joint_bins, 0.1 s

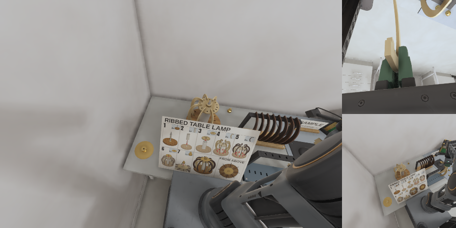R joints 48 -5 114 -16 74 -76, 243 -281 339, -22 -15 -96, 54 -84 0, 4. Torso joints 476. Base. Camera 14 179 737, 61 10 -79, 17 -99 0

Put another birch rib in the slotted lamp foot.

113 124 128 128 129 117 0 128 128 128 128
